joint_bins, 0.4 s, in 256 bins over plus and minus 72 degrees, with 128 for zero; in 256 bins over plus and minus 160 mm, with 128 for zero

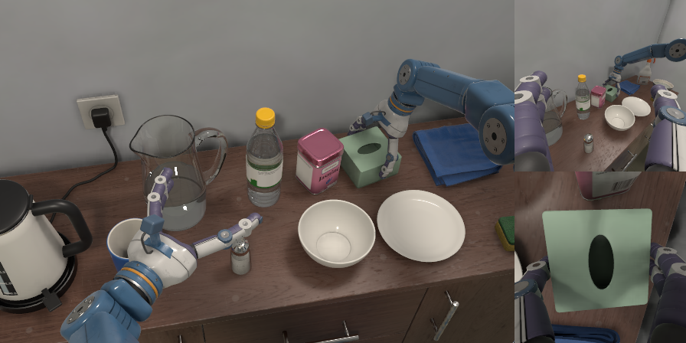R joints 101 24 38 16 -60 -19, 699 -401 51, 16 26 -95, 97 -24 10, 114, tips 0 -67 146, 12 64 147, -12 64 147. L joints 154 28 109 78 -63 -47, 584 123 409, 38 -92 -7, -92 -38 0, 126, tips 0 75 145, 12 -74 147, -12 -74 147. Torso joints 783. Camera 150 376 1074, 50 -40 -77, -62 -78 0

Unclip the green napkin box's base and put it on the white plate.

128 128 128 128 128 128 194 128 140 130 128 120 129 128 119 130 128 128 128 128 128 128 255 128 128 128 128 128 128 128 128 128 128
